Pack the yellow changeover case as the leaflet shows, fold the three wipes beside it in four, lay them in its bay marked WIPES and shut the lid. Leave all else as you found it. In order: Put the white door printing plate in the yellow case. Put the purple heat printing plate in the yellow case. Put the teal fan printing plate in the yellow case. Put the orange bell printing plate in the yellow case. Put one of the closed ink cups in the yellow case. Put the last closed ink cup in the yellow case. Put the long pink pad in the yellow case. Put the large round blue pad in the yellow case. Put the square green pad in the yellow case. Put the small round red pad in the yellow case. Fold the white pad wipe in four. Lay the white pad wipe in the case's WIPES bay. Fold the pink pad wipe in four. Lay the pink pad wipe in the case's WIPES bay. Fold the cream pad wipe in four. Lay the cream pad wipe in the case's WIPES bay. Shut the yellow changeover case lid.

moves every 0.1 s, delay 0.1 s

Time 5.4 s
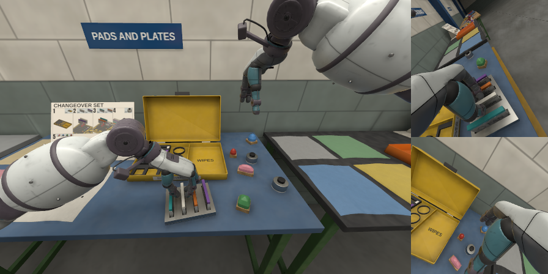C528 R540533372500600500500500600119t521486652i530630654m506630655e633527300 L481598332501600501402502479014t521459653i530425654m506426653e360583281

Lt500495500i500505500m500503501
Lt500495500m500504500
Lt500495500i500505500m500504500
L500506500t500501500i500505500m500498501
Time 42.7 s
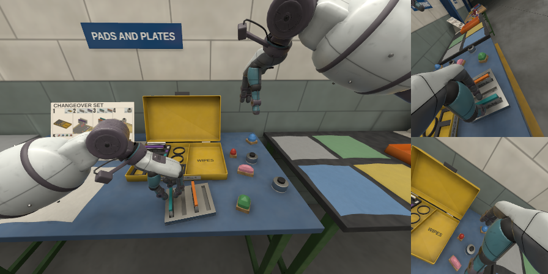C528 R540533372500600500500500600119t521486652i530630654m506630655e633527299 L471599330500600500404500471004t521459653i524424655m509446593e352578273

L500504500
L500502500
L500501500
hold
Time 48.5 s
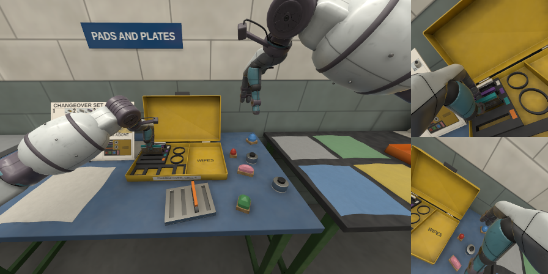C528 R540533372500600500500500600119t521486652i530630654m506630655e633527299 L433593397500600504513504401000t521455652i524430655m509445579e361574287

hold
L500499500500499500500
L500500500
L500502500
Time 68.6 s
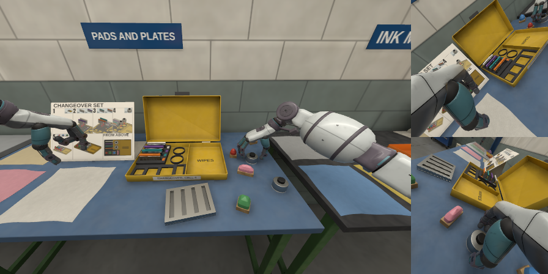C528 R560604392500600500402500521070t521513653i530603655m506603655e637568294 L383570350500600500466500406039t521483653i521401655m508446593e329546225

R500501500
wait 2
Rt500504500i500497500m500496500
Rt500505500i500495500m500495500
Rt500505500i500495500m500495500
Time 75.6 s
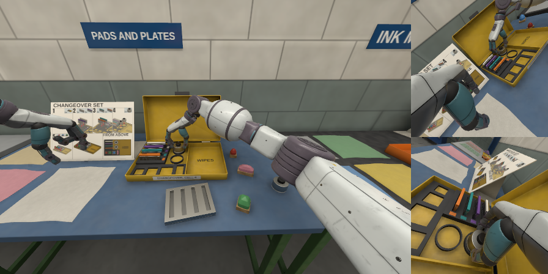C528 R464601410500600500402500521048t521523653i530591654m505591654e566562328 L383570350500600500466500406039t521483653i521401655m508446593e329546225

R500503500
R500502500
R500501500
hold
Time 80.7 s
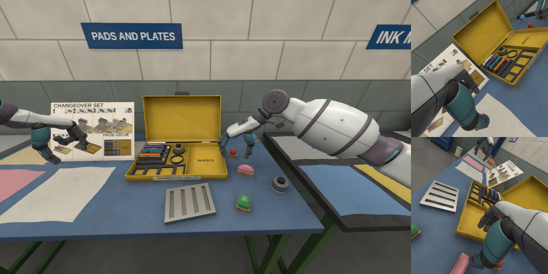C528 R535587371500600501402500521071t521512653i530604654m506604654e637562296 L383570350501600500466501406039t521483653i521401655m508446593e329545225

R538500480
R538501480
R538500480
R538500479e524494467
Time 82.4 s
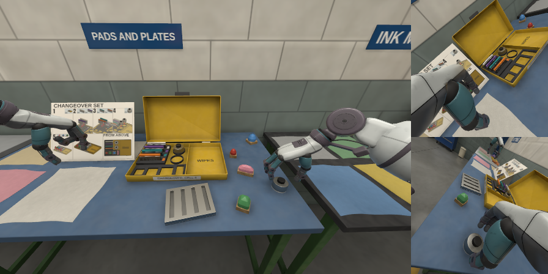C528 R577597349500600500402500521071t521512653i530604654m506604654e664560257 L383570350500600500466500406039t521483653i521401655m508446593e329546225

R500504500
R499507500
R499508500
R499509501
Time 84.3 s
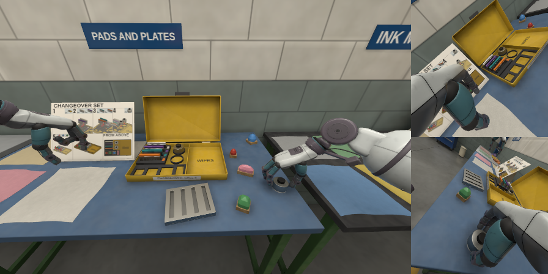C528 R576605350500600500402500521059t521518653i530598654m506598654e664562256 L383570350500600500466500406039t521483653i521401655m508446593e329546225

Ri500495500m500495500
Rt500503500i500495500m500495500
Rt500503500i500495500m500495500
Rt500499500i499500500m499500500
Rt501507499i500496499m500499499
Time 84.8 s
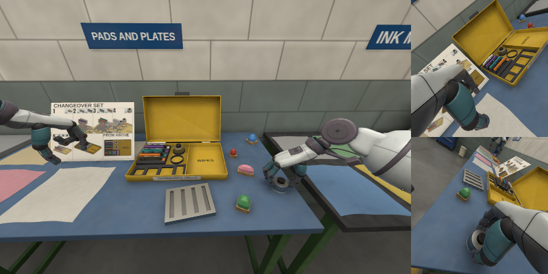C528 R576605350500600500402500521051t521521653i530592655m506592655e664562256 L383570350500600500466500406039t521483653i521401655m508446593e329546225

Rt501516498i500492499m500497499
Rt502522496i500487497m500494498
Rt501520497m500494499
Rt501521496i499486497m500492498
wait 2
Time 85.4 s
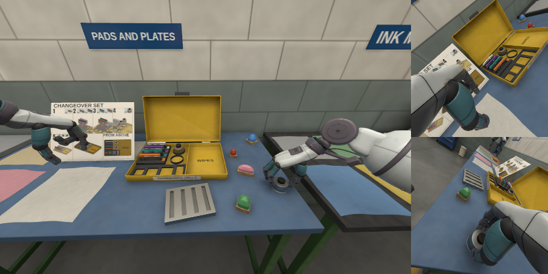C528 R576605349500600500402501521047t521524653i530591654m505591654e664562256 L383570350500600500466500406039t521483653i521401655m508446593e329546225

R500498500
R500496500e501495500
R500493500
R500489500
R500481500
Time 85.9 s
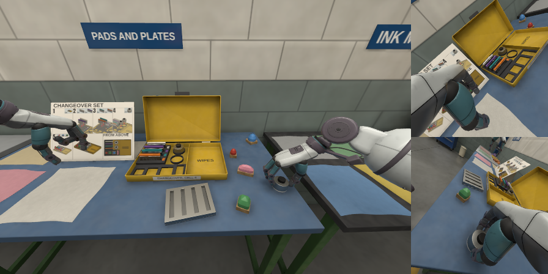C528 R576603349501600500402501521047t521524653i530591654m505591654e664561256 L383570350500600500466500406039t521483653i521401655m508446593e329546225

R499473500
R497468501
R495468502
R487475505
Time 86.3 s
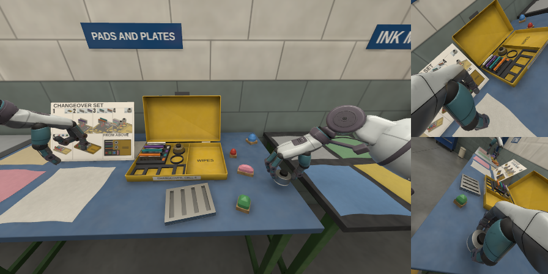C528 R575592350500600500402500521047t521524653i530591654m505591654e663558259 L383570350500600500466500406039t521483653i521401655m508446593e329546225

R478485508
R469494511e487501526
R466499513e485501528
R464500513
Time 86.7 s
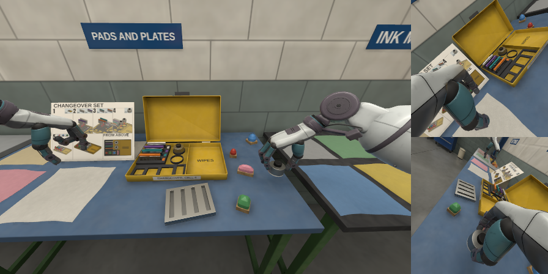C528 R565586353501600500402501521047t521524653i530591654m505591654e658559269 L383570350500600500466500406039t521483653i521401655m508446593e329546226

R464500513
R464499513
R464500513
R464500513e480503526
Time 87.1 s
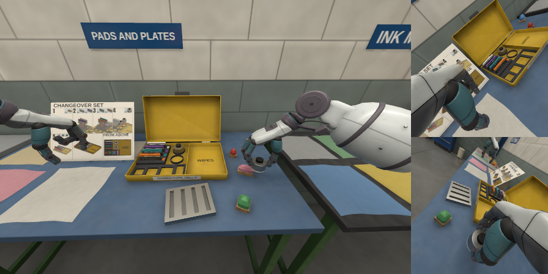C528 R552586358501600499402501521047t521524653i530591654m505591654e651561279 L383570350500600500466500406039t521483653i521401655m508446593e329546226

R464500513e480501525
R464500513e479500525
R464500513
R464500513
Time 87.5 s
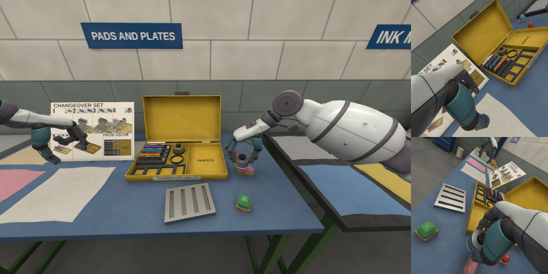C528 R537586364501600500402501521047t521524653i530591654m505591654e642561290 L383570350500600500466500406039t521483653i521401655m508446593e329546226

R465500513
R465500513
R464500513
R464500513e474498521
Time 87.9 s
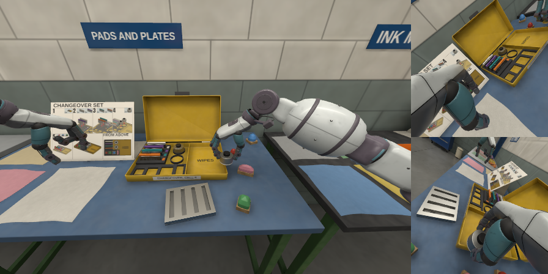C528 R520587370501600499402501521047t521524653i530591654m505591654e628563303 L383570350500600500466500406039t521483653i521401655m508446593e329546226

R464500513e474497520
R465499513t500521496i500486498e473498519
R464499513e471499519
R464500513e472499517
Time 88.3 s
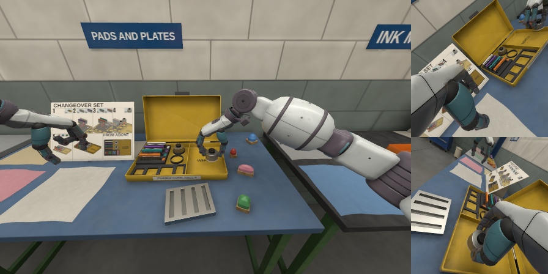C528 R505587376501600499402501521047t521524653i530591654m505591654e616562312 L383570350500600500466500406039t521483653i521401655m508446593e329546225

R464501513e470499517
R465500513e470498516
R464499513e469497515
R464500513e467497515
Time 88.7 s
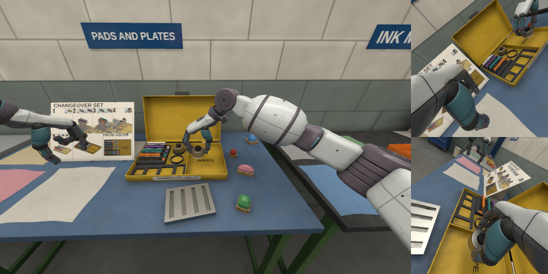C528 R491587381500600499402501521047t520524653i530591655m505591654e605561318 L383570350500600500466500406039t521483653i521401655m508446593e329546225

R464500513e468497513
R465501512e468498512
R466501512e468497511
R470505511e471500509
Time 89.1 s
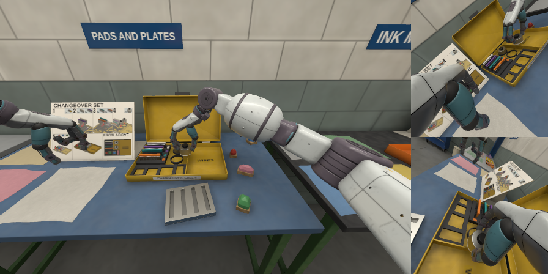C528 R476588387501600499402501521047t520524653i530591655m505591654e591560324 L383570350500600500466500406039t521483653i521401655m508446593e329546225

R475510510e476503506
R484518506e486508502
R493522502e496511499
R499521501e501511498
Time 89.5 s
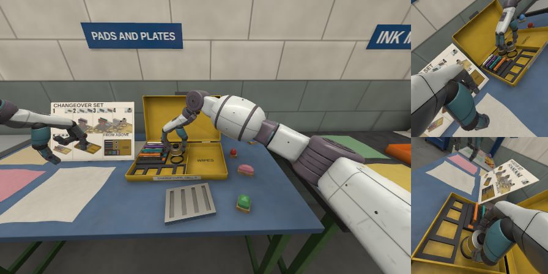C528 R465592391501600499402501521047t520524653i530591655m505591654e581561326 L383570350500600500466500406039t521483653i521401655m508446593e330546225

R500515500e502508498
R500507500
Rt503521496m501493499
hold
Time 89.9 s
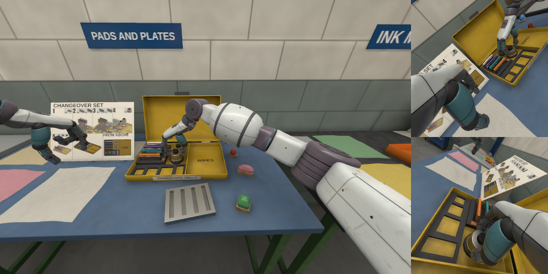C528 R465599391500600500402500521047t520524653i530591655m505591654e581564326 L383570350500600500466500406039t521483653i521401655m508446593e329546225

hold
R501500500
R501501500
R501502500
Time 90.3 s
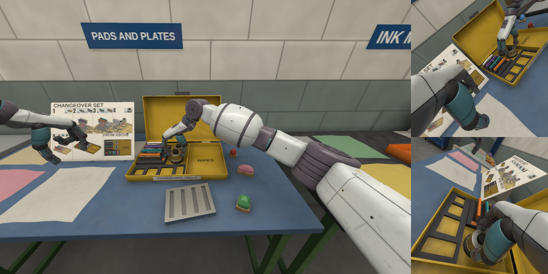C528 R465599391500600500402500521047t521523653i530591655m506591655e581564326 L383570350500600500466500406039t521483653i521401655m508446593e329546225

R500503500
R500504500
R500504500
R500504500
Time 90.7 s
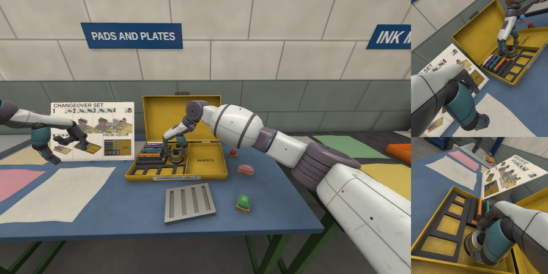C528 R465601391500600500402500521047t521523653i530591655m506591655e581565326 L383570350500600500466500406039t521483653i521401655m508446593e329546225

R500504500
R500503500
R500502500
hold
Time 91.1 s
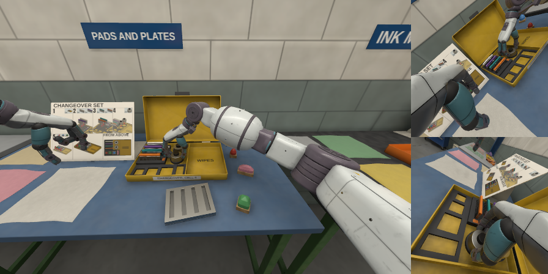C528 R465602391500600500402500521047t521523653i530591655m506591655e581566325 L383570350500600500466500406039t521483653i521401655m508446593e329546225

hold
Rt501516497i499490498m500494498
Rt500505499i500497499m500498499
Rt500499500i500501500m500501500
hold
Ri500501500m500501500
Rt500499500i500501500m500501500
Rt500497500i500503500m500503500
Rt500493500i500508500m500507500
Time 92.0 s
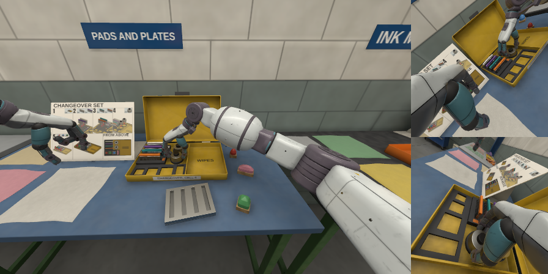C528 R465603391500600500402500521052t521521653i530593655m506593655e581566325 L383570350500600500466500406039t521483653i521401655m508446593e329546225

Ri500507500
Rt500497500i500504500
hold
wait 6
R500497500
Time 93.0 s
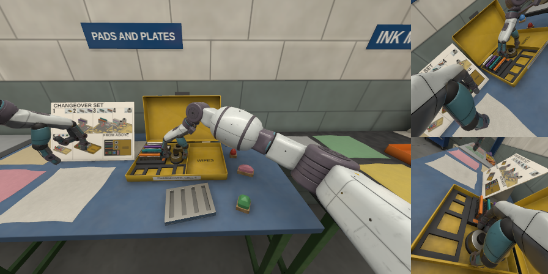C528 R465603391500600500402500521064t521515653i530600655m506600655e581566325 L383570350500600500466500406039t521483653i521401655m508446593e329546225

R500493500
hold
hold
hold
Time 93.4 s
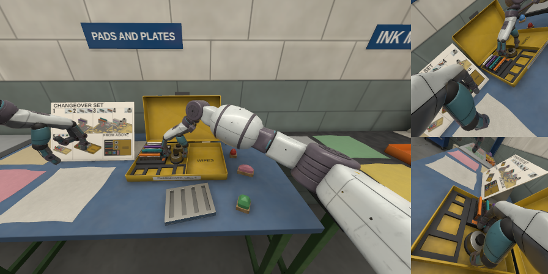C528 R465601391500600500402500521064t521515653i530600655m506600655e581566326 L383570350500600500466500406039t521483653i521401655m508446593e329546226

hold
R500494500t501503500i500498500m500498500
R500486500t501507500i500495500m500495500
R500477500m500495500
R502472499500501500500i500495500m500495500e502484502
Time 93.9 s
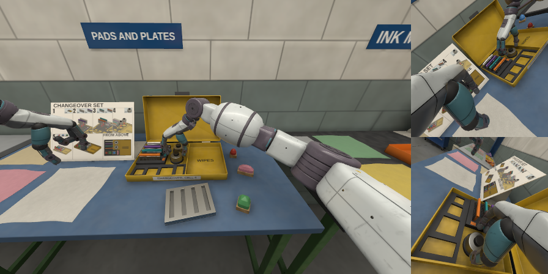C528 R465596391500600500402500521055t522521653i530596655m506596655e580563326 L383570350500600500466500406039t521483653i521401655m508446593e329546225

R509474498500505500500t500503500i500495500m500495500e511484500
R516480496500509500500t500503500i500495500m500495500e521488496
R524489495500513500500t499503500
R528495493500517500500t500501500m500499500
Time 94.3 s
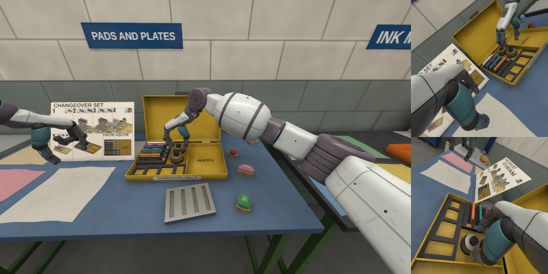C528 R470587390500600500405500530047t522524653i530591655m506591655e585559326 L383570350501600500466501406039t521483653i521401655m508446593e329546225

R530500492500518500500t500506499i500495499m500498499
R530500492500518501500t500502500i499500500m500499500
R531499493500518501500t500502500i500498500m500499500
R531500493499518500500t500499501i500502501m500501501e530495487
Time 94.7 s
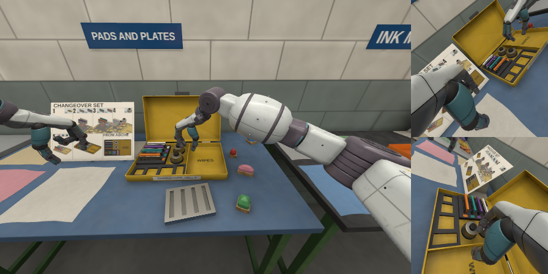C528 R482587387500600501416499554041t522527653i530588654m506589654e599558321 L383570350501600500466501406039t521483653i521401655m508446593e329546225

R530499492499518500500i500501500m500501500e528493487
R530499492500518500500t500499500
R530500492500518499500
R530500493499518499500
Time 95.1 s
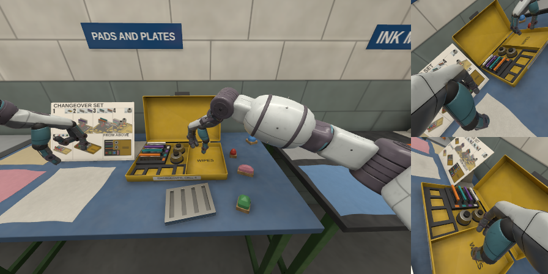C528 R497586383500600501436499577043t522526653i530590654m506590654e614556314 L383570350501600500466501406039t521483653i521401655m508446593e329546225

R530500493499518500500
R531500493500518500500e521496487
R531500492500518499500e519494488
R530499492500518499500e516495489
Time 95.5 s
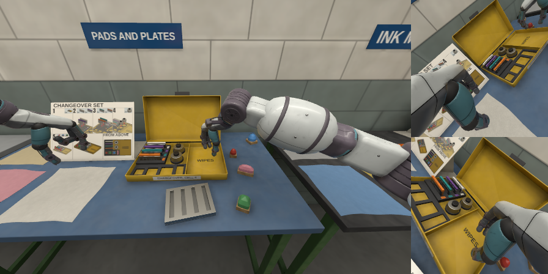C528 R510586380500600500459500591044t522526653i530590654m506590654e623555308 L383570350500600500466501406039t521483653i521401655m508446593e329546225

R530499493500518499500e515497489
R530499493499518500500e516497488
R530499493499518500500
R531499492500518499500
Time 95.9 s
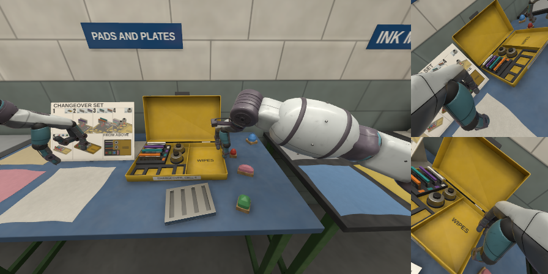C528 R522586377499600500482500598044t522526653i530590654m506590654e629554304 L383570350501600500466501406039t521483653i521401655m508446593e329546225

R530500492500518499500
R530500493499518499500
R530500493499518499500e509496492
R530500493499518499500e509495492
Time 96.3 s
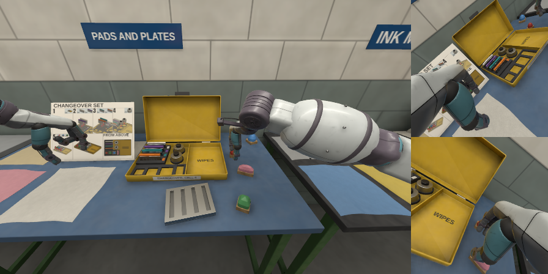C528 R534586374499600500509500600044t522526653i530590654m506590654e634554299 L383570350500600500466501406039t521483653i521401655m508446593e329546225

R528503493499517499500e509498492
R524507494500514499500e508501492
R516516496500509499500e505506494
R508523498499505499500e503509496
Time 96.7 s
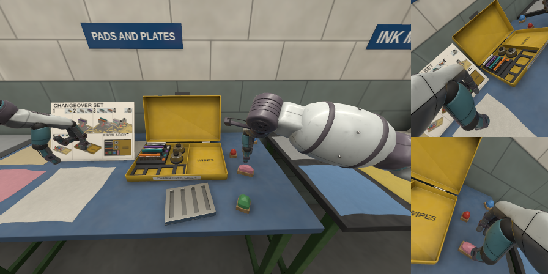C528 R546589372499600501532499595044t522526653i530590654m506590654e639554295 L383570350500600500466501406039t521483653i521401655m508446593e329546226

R503524500e501509498
R501517501
R500509500500500500500
hold
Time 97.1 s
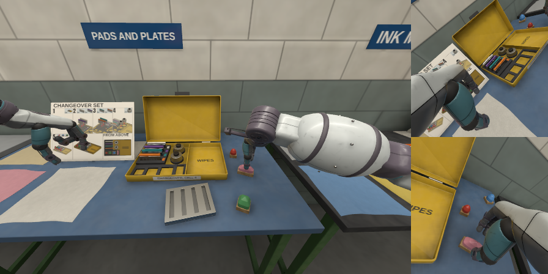C528 R547596371500600500534500594044t522526653i530590654m506590654e639557294 L383570350500600500466500406039t521483653i521401655m508446593e329546225

hold
hold
R500502500t500502500i500499500m500498500
R500504500m500499500
R500507499t500507499i500496499m500498499
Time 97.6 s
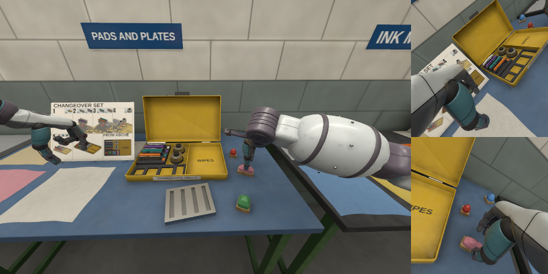C528 R547597371500600500534500594042t522527653i530589654m506589654e640558294 L383570350500600500466500406039t521483653i521401655m508446593e329546225

R500509499t499500500i501500500m500500501
R500511499t500504500i500497500m500498500
R500511500t500498501i500501501m500500501
R499511500t500502500i500499500m500499500
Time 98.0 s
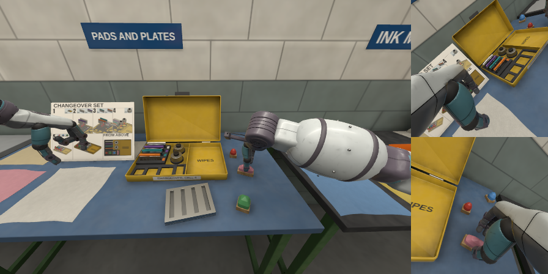C528 R547600371500600500534500594038t521529653i530588654m506588655e640559293 L383570350500600500466500406039t521483653i521401655m508446593e329546225

R499510500t500498500i500501500
R500507499
R500505499
hold
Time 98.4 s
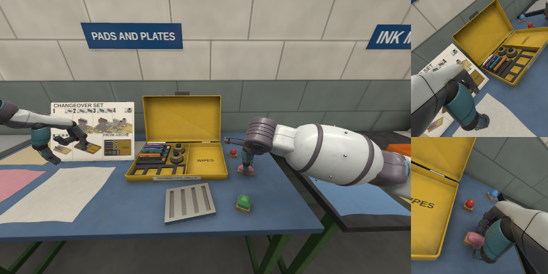C528 R547604371500600500534500594038t521529653i530587654m506588655e640561293 L383570350500600500466500406039t521483653i521401655m508446593e329546225

hold
hold
Rt500503500i500497500m500496500
Rt500505500i500496500m500494500
Ri500496500
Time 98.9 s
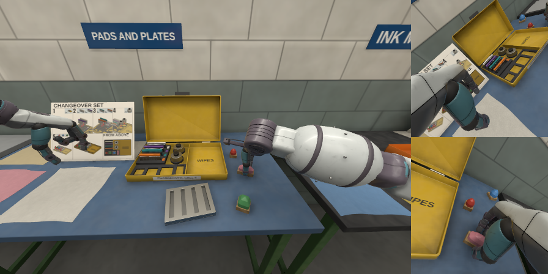C528 R547605371500600500534500594038t521529653i530587654m506587655e640562293 L383570350500600500466500406039t521483653i521401655m508446593e329546225

Rt500504500i500495500m500494500
Rt500504500i500496500m500494500
Ri500495500m500494500
Rt500504500i500495500m500499499
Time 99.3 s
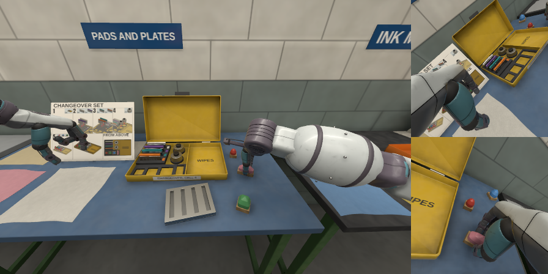C528 R547605371500600500534500594026t521534653i530581655m506579655e640562293 L383570350500600500466500406039t521483653i521401655m508446593e329546225

Rt500499500i500495500m500500499
Rt500502500i500499500m500497499
Rt500505499i500498499m500495499
Rt501510498i500496498
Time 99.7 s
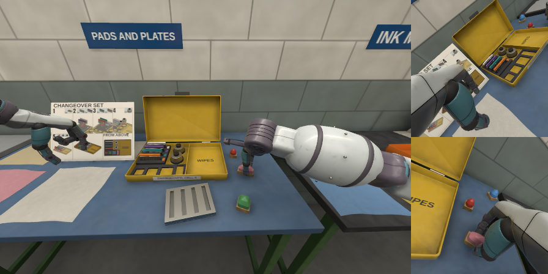C528 R547605371500600500534500594024t521534653i530578655m506578654e640562293 L383570350500600500466500406039t521483653i521401655m508446593e329546225

Rt501510497i500495498
Rt501511498i500495499m500495499
hold
Rt500509498i500494499
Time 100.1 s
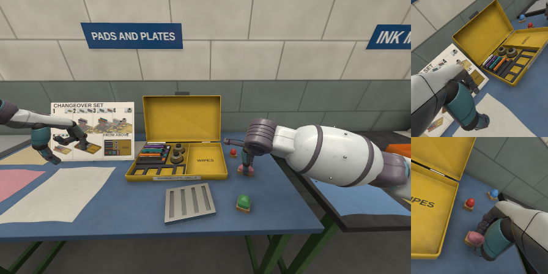C528 R547605371500600500534500594021t522536653i530578654m506577655e640562293 L383570350500600500466500406039t521483653i521401655m508446593e329546225

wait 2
R500499500
R500498500
R500496500
R500494500
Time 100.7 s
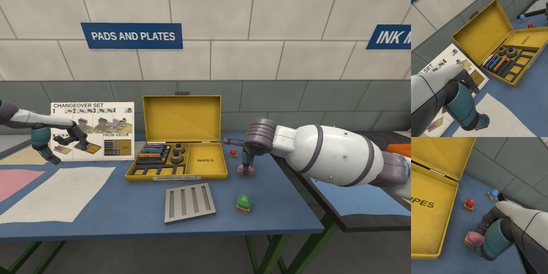C528 R547604371500600500534500594021t522536653i530578655m505577655e640561293 L383570350500600500466500406039t521483653i521401655m508446593e329546225

R500493500
R500493500e499493502
R500493500
R500493500
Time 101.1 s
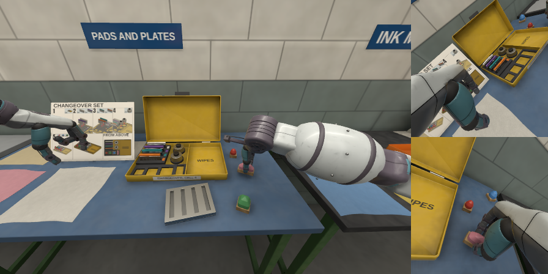C528 R547602371500600500534500594021t522536653i530578655m505577655e640560293 L383570350500600500466500406039t521483653i521401655m508446593e329546225

R500494500
R500496500
hold
hold
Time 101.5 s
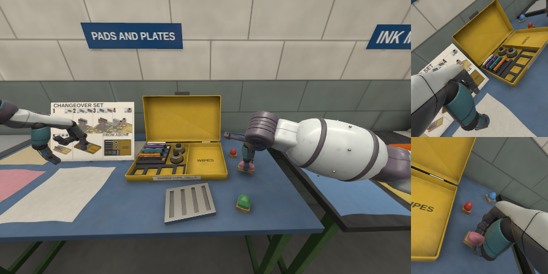C528 R547599371500600500534500594021t522536653i530578655m505577655e640559293 L383570350500600500466500406039t521483653i521401655m508446593e329546225

R500494500
R500488500
R499480500
R498476500500498500500
